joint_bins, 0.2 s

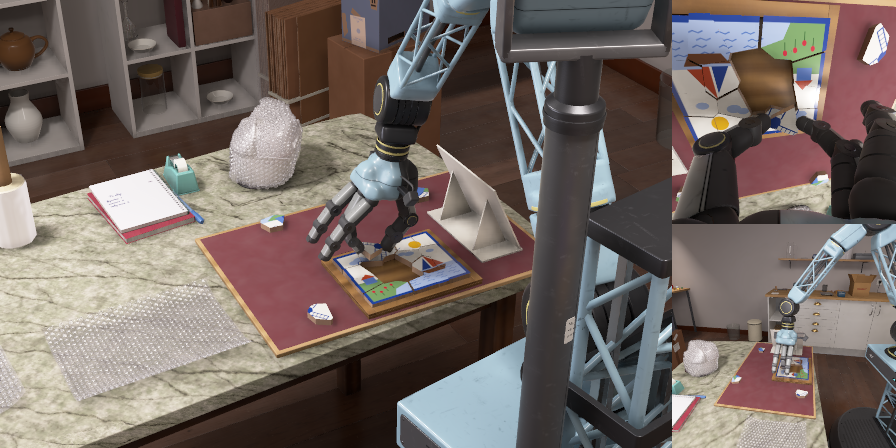R joints 14 24 4 121 16 35 -101, 610 -55 826, 6 18 -98, 22 96 19, 33, tips 0 -30 176, 30 106 171, 0 27 178, -30 106 170. Torso joints 371. Base. Camera -690 913 1878, 70 -48 -53, -57 -82 -2

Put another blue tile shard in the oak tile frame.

133 125 133 136 130 126 116 32 128 128 128 128 128 128 128 128 128 128 128 128 128 128 128 128
